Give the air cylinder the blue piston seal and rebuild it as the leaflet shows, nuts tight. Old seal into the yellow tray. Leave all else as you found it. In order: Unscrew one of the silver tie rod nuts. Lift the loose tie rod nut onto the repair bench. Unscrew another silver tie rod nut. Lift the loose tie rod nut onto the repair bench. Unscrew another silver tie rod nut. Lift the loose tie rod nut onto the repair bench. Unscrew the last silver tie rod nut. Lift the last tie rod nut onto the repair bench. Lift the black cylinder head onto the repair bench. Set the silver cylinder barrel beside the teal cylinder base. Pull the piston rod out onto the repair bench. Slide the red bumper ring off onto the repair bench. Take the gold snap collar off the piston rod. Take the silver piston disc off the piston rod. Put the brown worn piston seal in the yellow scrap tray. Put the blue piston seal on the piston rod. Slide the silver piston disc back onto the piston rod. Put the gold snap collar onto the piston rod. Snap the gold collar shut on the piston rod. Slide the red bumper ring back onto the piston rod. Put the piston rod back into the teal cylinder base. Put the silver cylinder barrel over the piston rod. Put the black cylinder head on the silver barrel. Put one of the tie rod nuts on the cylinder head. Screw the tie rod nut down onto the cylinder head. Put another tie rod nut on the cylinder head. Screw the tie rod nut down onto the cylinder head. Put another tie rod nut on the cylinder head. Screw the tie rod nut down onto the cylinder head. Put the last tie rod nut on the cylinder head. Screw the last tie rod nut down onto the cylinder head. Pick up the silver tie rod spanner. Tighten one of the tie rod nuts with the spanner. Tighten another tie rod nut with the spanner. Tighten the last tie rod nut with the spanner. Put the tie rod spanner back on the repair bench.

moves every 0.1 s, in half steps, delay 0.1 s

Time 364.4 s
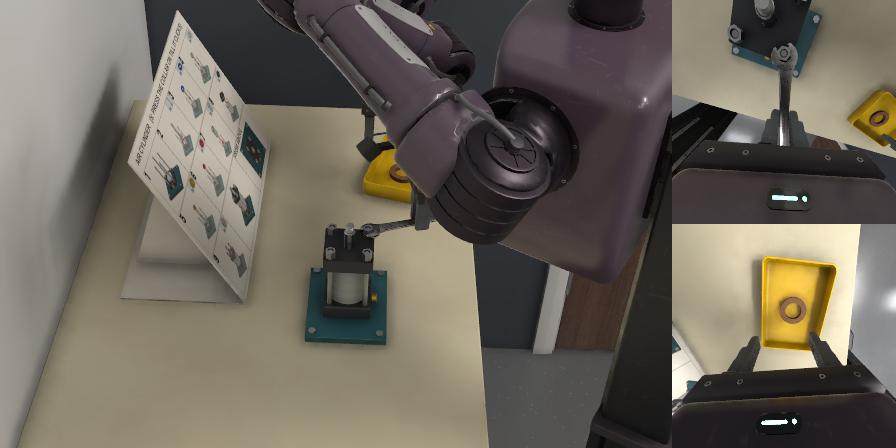C540 R531768611500600500599500487070e591656622 L537753547500600502483498599013e496634506

L502500461496542502500
L499500460496542502500e507482496
L498500458496542502500e510482497
L495500457496542502500e506484494
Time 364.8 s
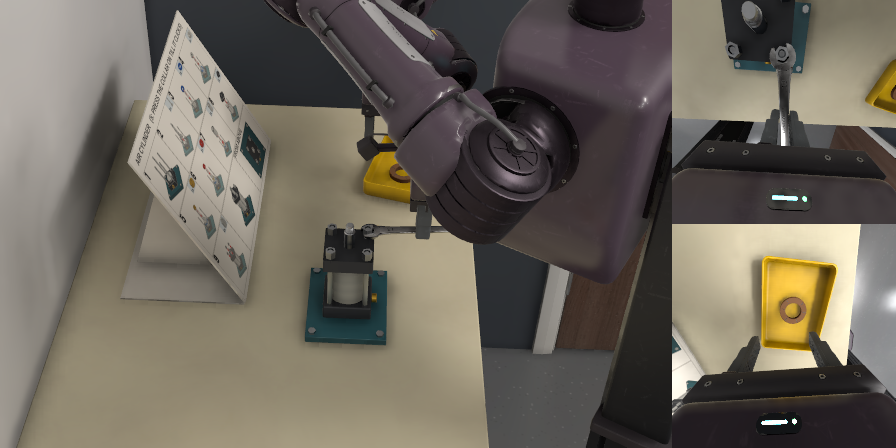C540 R531768611500600500599500487070e591656622 L538753542500600503510497599014e496631505

L492500459494540501500e504486495
L491500466494528501500
L493500474
hold
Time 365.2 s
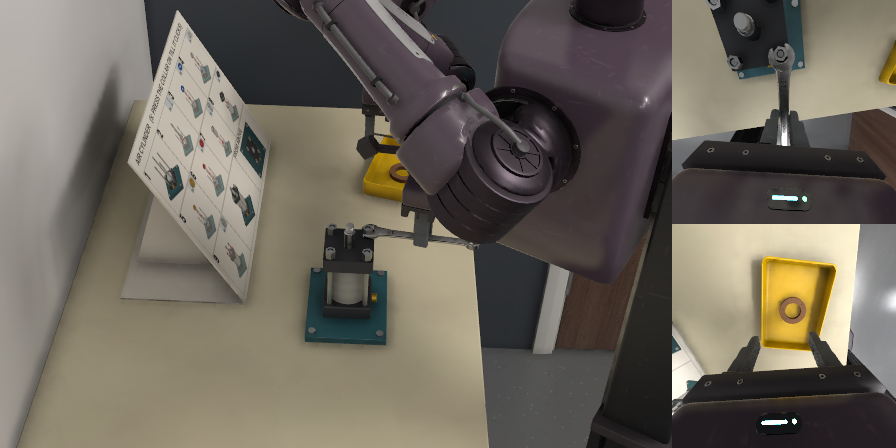C540 R531768611500600500599500487070e591656622 L537753538501600503530497595014e497629503

hold
L496500488495494503500
L497500495495484503500
L499502503496480502500
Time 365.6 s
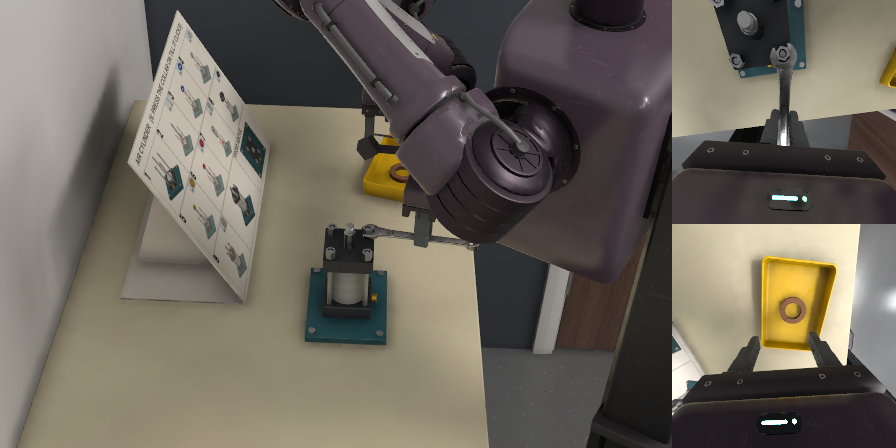C540 R531768611500600500599500487070e591656622 L537753538500600501525499597013e497629503

L500502509498478501500
L512500510500484500500e496522509
L523496506e493526508
L520480503e495508498
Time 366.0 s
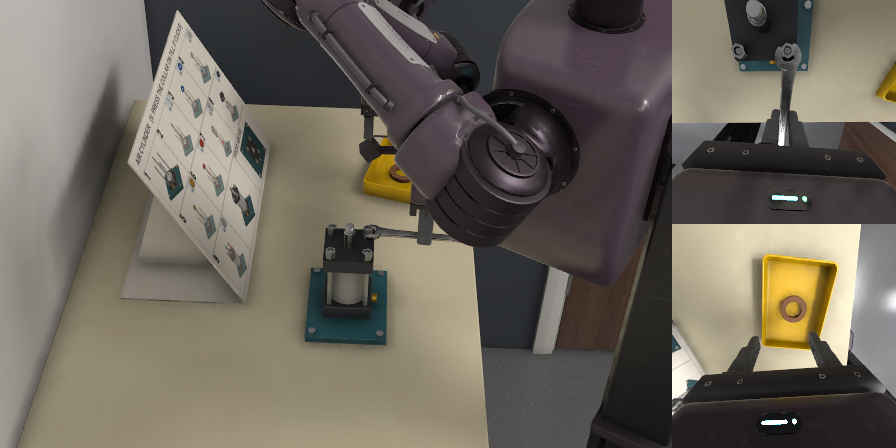C540 R530768611500600500599500487070e591656622 L539753539500600500514500599012e496632505

L507460496500502500500
L489442479500520500500
L471438459501536502500
L454454434500542500500
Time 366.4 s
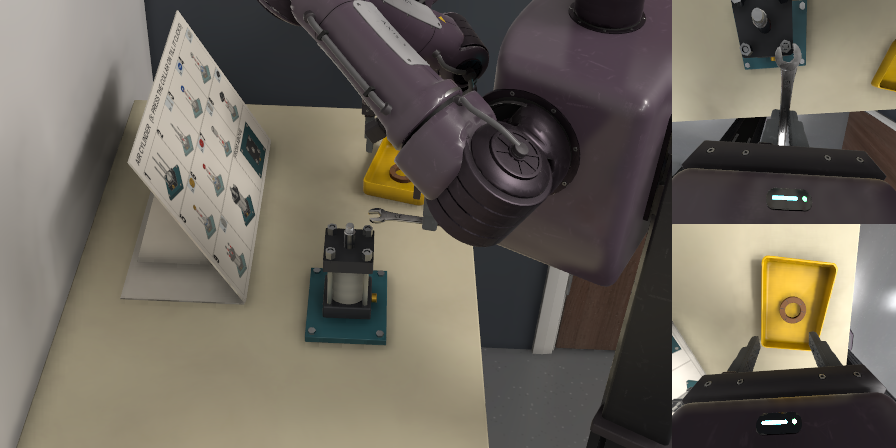C540 R531768611500600500599500487070e592656622 L539744537500600500524500597012e495629501

L442478415500544500500e463460418
L439506410500544500500e467476425
L444528416500544500500e469496442
L463544443498538501500
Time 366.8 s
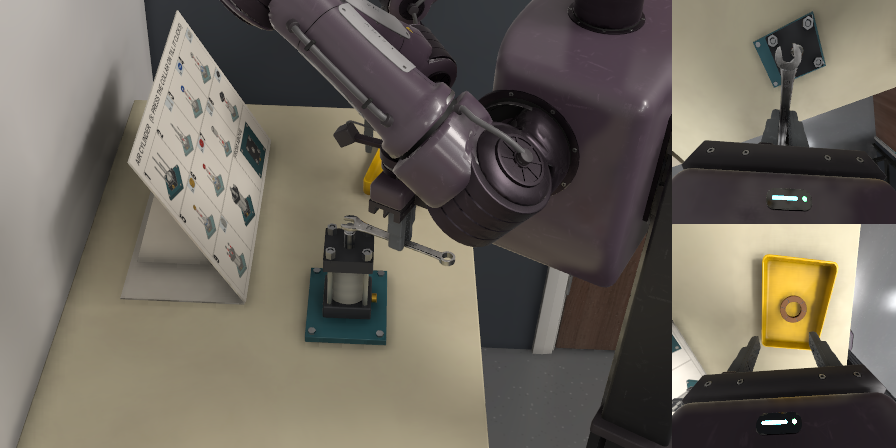C540 R531768611500600500599500487070e591656622 L526741520500600501555499584012e488620484

L482550471498530501500
L494534489500516500500
hold
L501498497501500502500
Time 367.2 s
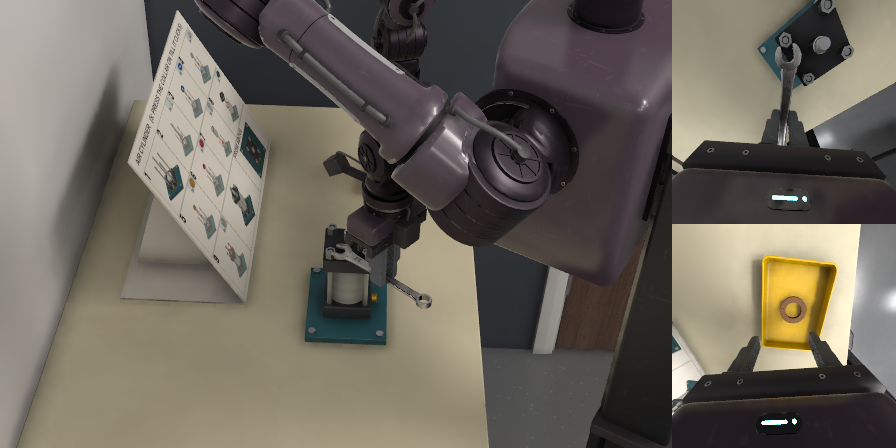C540 R531768611500600500599500487070e592656622 L522750514500600500569500573012e484624483

hold
L500500496
L500510496
L502520495
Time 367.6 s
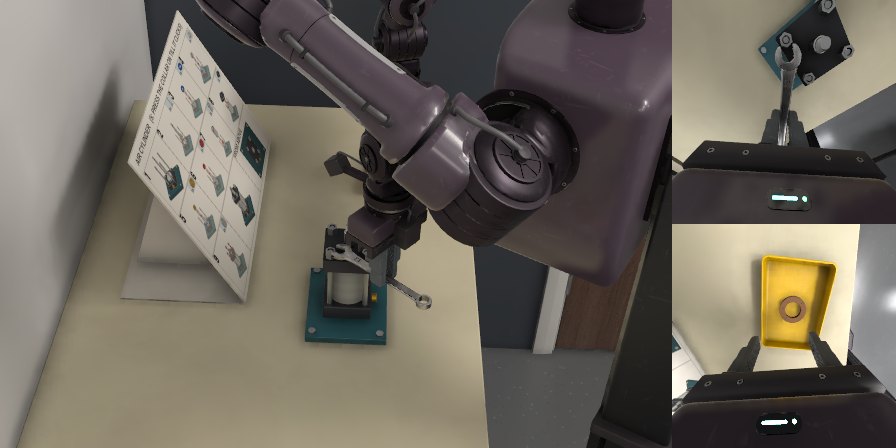C540 R531768611500600500599500487070e592656622 L522750514499600500569500573012e484624483

L501514497
L497504499e486514491
L498498501e484516486
L498498501e488514490
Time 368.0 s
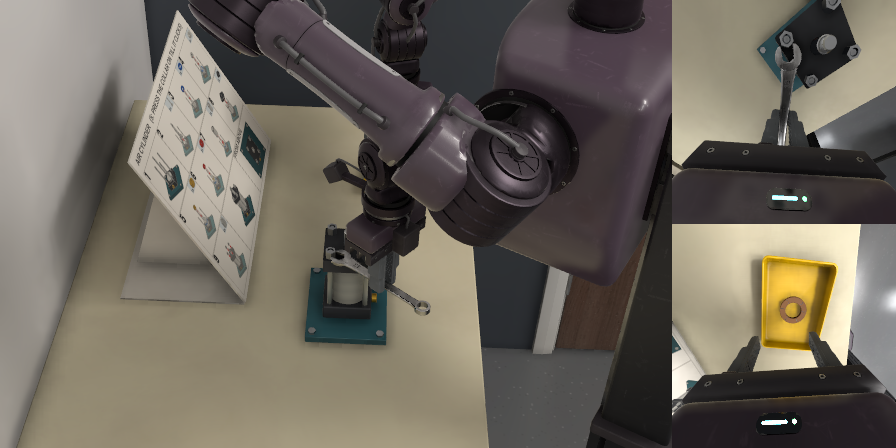C540 R531768611500600500599500487070e592656622 L522753514500600500569500573012e482628484

L500498504500496500500
L501498506500492500500
L503500505500490500500
L503500505502488499500
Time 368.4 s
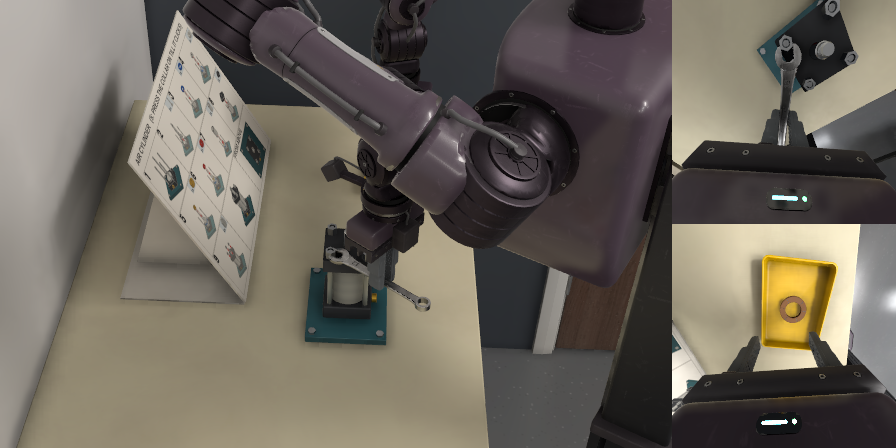C540 R531768611500600500599500487070e592656622 L522753515500600500566500575012e481630483

hold
hold
L501498497
hold
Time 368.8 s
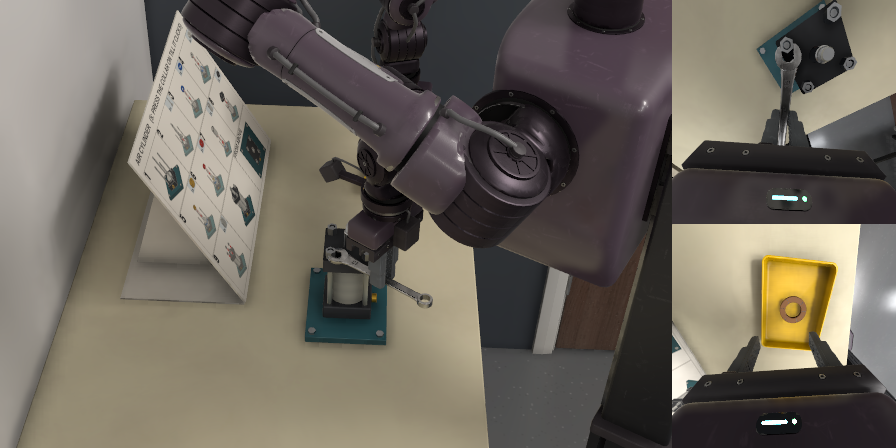C540 R531768611500600500599500487070e592656622 L522753516500600501563499578012e481630483

hold
L494498501
L487498500500502500500
L485500492500514500500
L483500482501528502500e489502479
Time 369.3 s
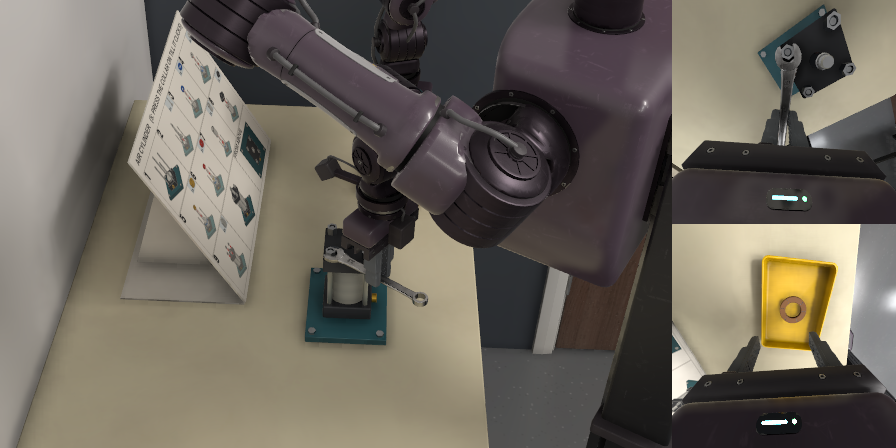C540 R531768611500600500599500487070e592656622 L520753517500600501564499577012e480630482

L484498479501534502500e482512471
L482498478498538501500e478518467
L479498477498538501500e479520464
L478498480499538503500e481518465
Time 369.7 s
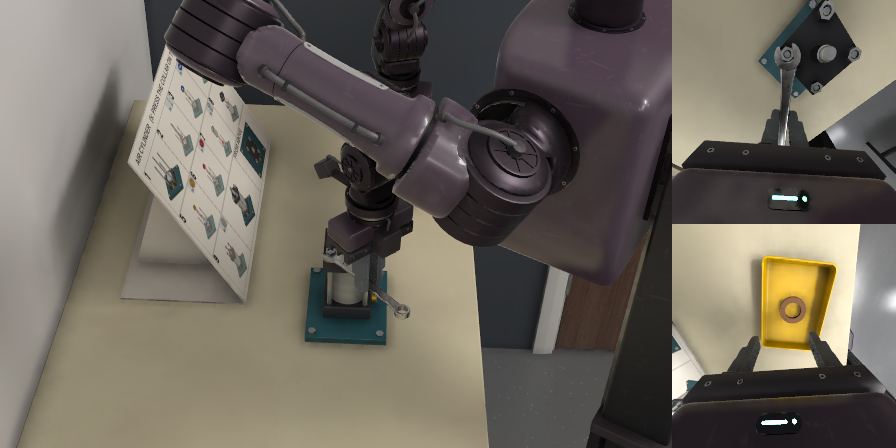C540 R531768611500600500599500487070e592656622 L516753513500600501581499558012e477632476

L476498481499538503500e482520462
L475498482499538503500e482520462
L474498485499540503500e486518465
L474498485499540503500e488518465
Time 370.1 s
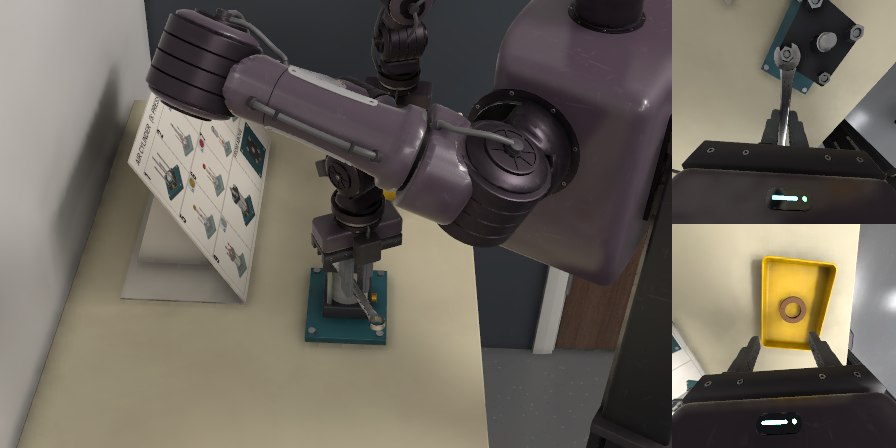C540 R531768611500600500599500487070e592656622 L512753510500600501594499534013e472637467

L473498487499540503500e489520467
L471498488499540503500e490520469
L470498491499540503500e492518472
L469498494499540503500e496508480
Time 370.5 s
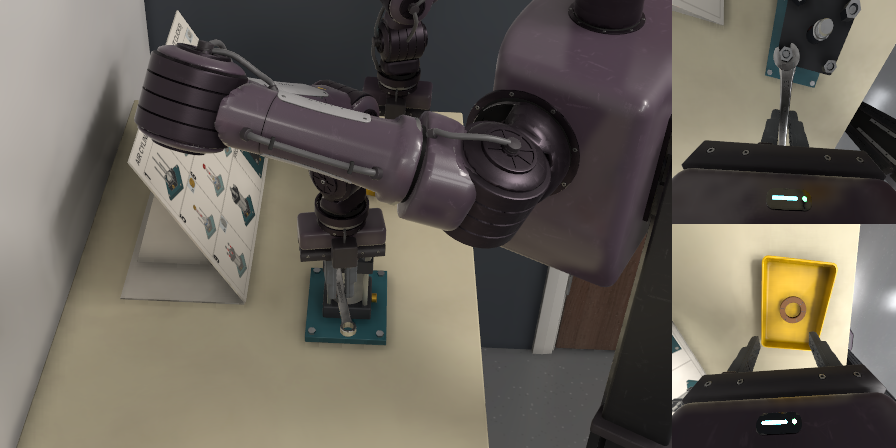C540 R531768611500600500599500487070e592656622 L507753509501600501600499508013e470641459

L468498495499540503500
L469498496499540503500e499502489
L468498499499540503500e496512484
L467498502500542504500
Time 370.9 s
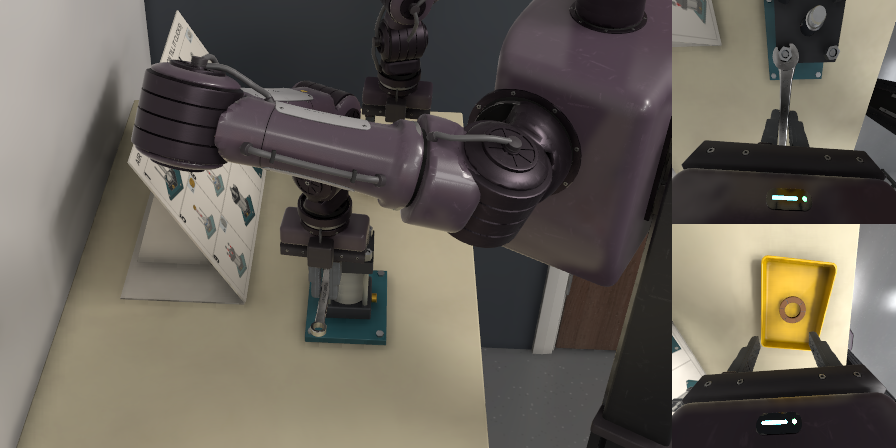C540 R531768611500600500599500487070e591656622 L501753509501600501598499481013e469643455

L466498504500542504500
L467498506500542504500
L466498509500542504500
L465498512500542504500e499500503
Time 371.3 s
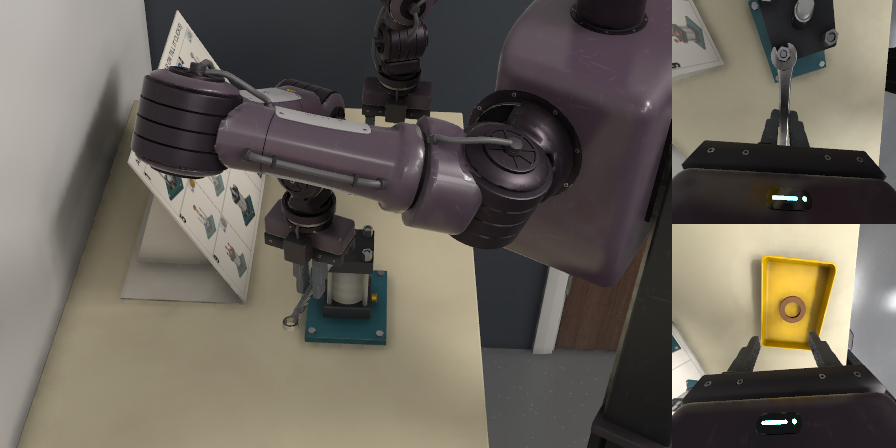C540 R531767611500600500599500487070e591656622 L497753510502600500589499455013e469643453

L466498513500542504500e496512502
L468498517501540506500
L467498520503542505500
L468498521503540505500
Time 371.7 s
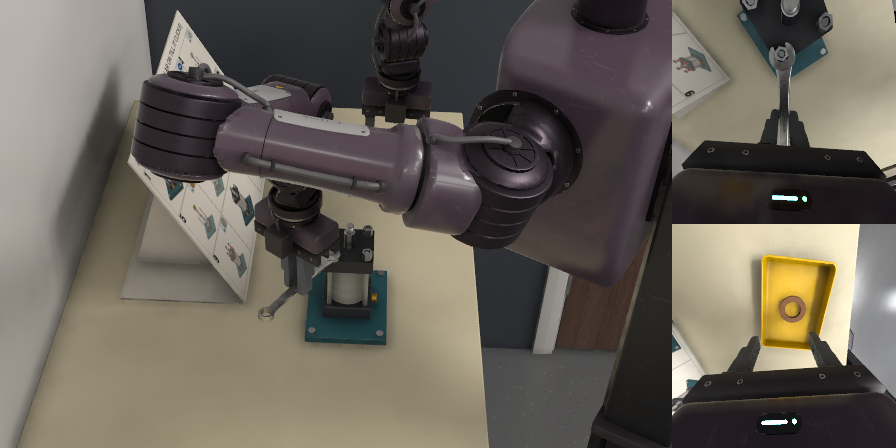C540 R531767611500600500599500487070e591656622 L492753513502600500574499432014e469645453

L475498518503526505500
hold
L485498510503508505500
hold
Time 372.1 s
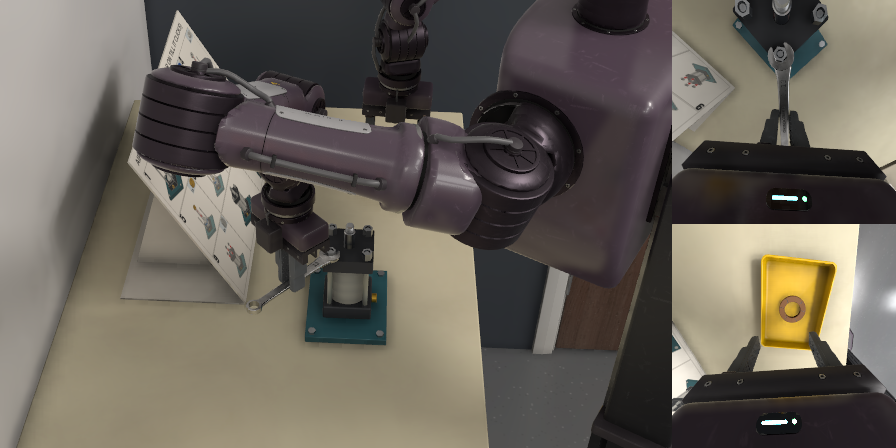C540 R531767611500600500599500487070e591656622 L490753514502600499565498424014e469644455

hold
L492498502503494505500
L498498496503482505500
L505498493502478504500
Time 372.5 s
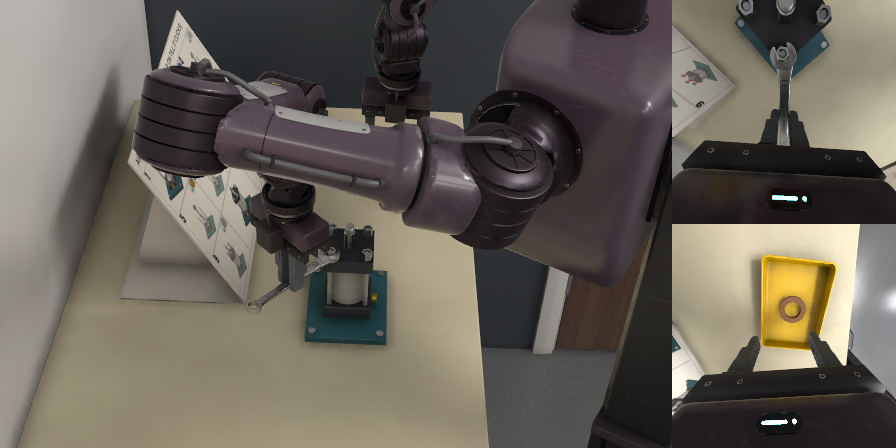C540 R531768611500600500599500487070e591656622 L490753514501600500569499427013e469644455

L509498486501478502500
L504498478501484502500
L495496473
L496480480
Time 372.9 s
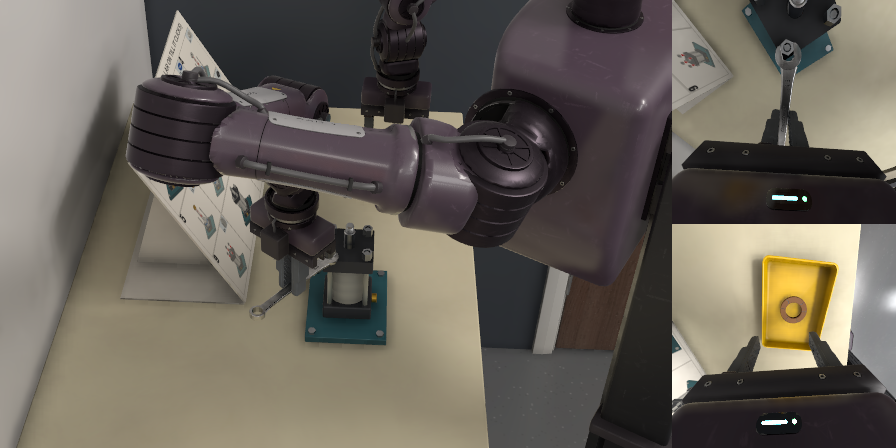C540 R531768611500600500599500487070e592656622 L491753511499600501577501436012e469645452

L500464491499494498500
L500464500499466498500
L502474504500438500500
L500480509500426500500e500498504
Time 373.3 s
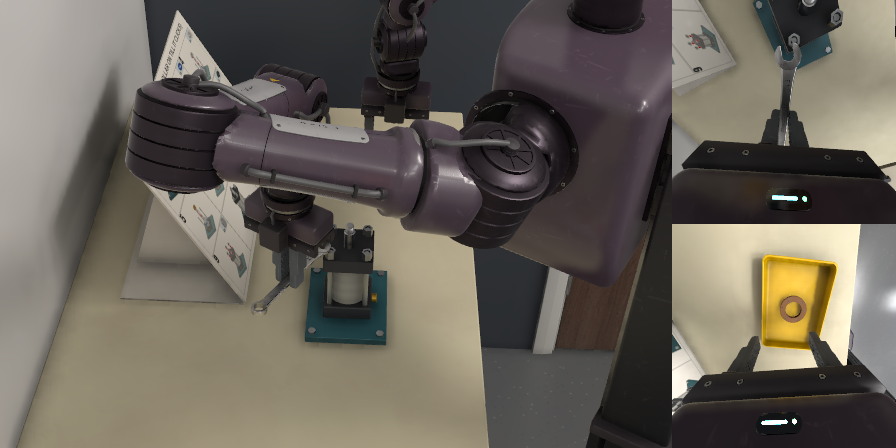C540 R531768611500600500599500487070e592656622 L490746510500600500587500451012e469643447

L499482512500424500500e500498509
L499484516500422500500e498500510
L501486520500422500500
L501488522500424500500
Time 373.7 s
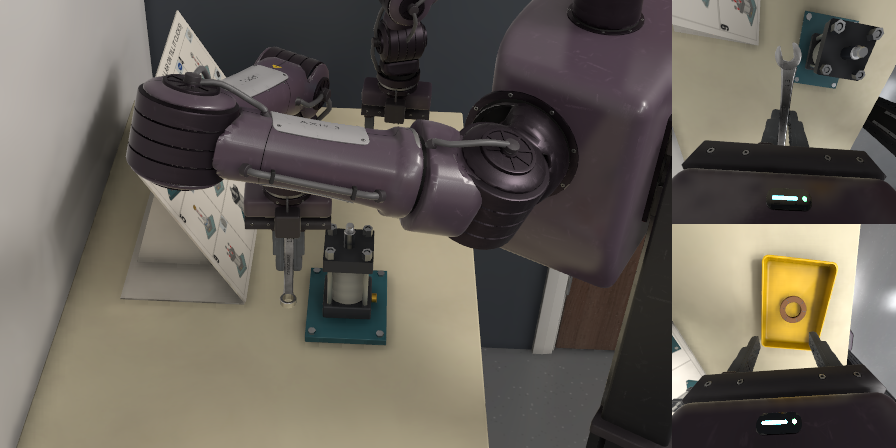C540 R531768611500600500599500487070e592656622 L490743513500600500600500509012e469643448

L498490526502424499500
L497490529502422499500
L498492530500422500500
L499494532500422500500e505490543
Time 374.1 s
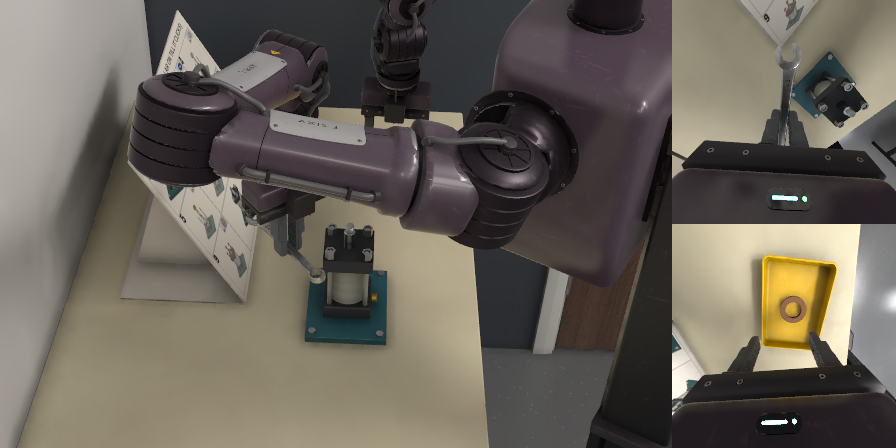C540 R531768611500600500599500487070e592656622 L489741519500600501578499563012e469645452

L499494537501422502500e505480540
L497494538501424502500e504496537
L497496538500424500500e502508538
L497498538502422499500e507494539
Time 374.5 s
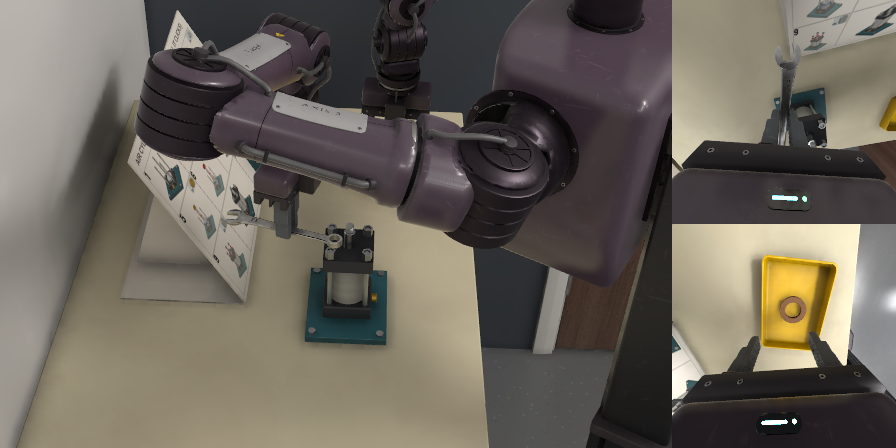C540 R531768611500600500599500487070e592656622 L488740528499600500529500596012e469643460

L497500538502422499500e507498539
L497500538500422500500e504512538
L497502538500422500500e507506539
L496502536500424500500e511498537
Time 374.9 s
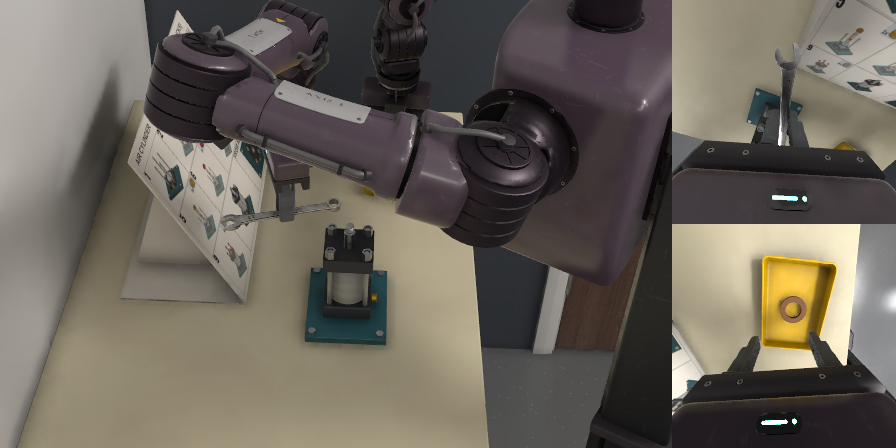C540 R531768611500600500599500487070e592656622 L488740537500600500469500595012e471644469

L496502536502424499500e510508536
L498504535502422499500e509510534
L499506532500422500500e511506537
L498506530500422500500e510514536
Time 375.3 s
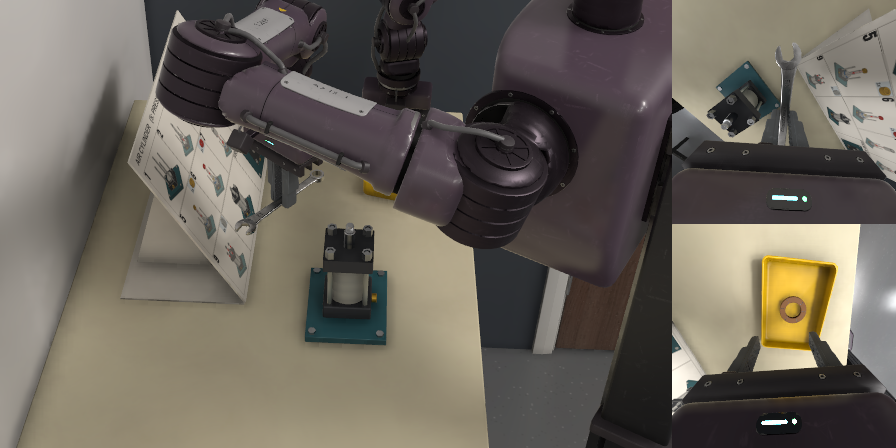C540 R531768611500600500599500487070e592656622 L487741546500600500421500562012e473645476

L497506529502422499500e508516528
L498508526502424499500e511508530
L498508522500424500500e511510528
L499508519501422502500e508518523
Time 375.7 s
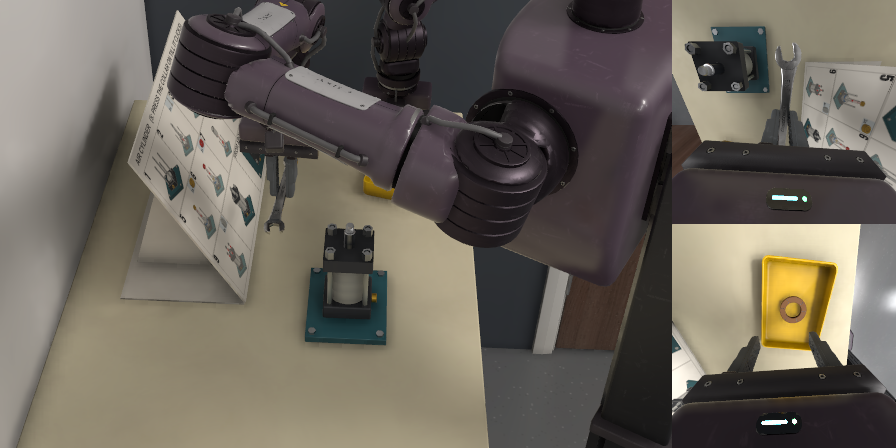C540 R531768611500600500599500487070e592656622 L486743553500600500400500507012e475647483

L499508516501422502500e509510522
L499510512500422500500e508512519
L500510509502426499500e502524512
L499516503502438499500e498528505
